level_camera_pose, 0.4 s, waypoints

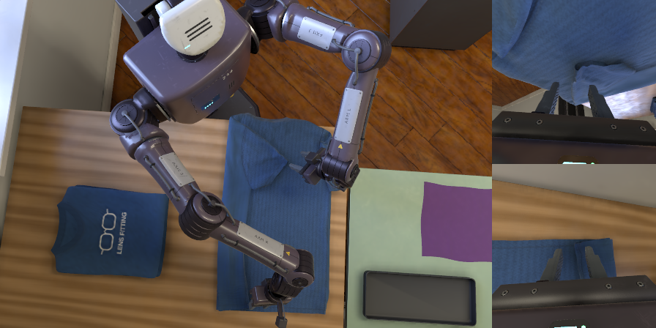R 48 1191 -267, -33 82 -46, -93 -37 2, 36. L 182 1188 183, -48 82 30, -67 -12 -73, 46. Base. Camera 2074, 1 99 14, 100 -1 0
R512798183467582454407463502036 L545797296452582530433488427046 B500500500

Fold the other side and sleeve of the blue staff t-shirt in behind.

R525795187493581441401488494036 L557792295463593505416469455046
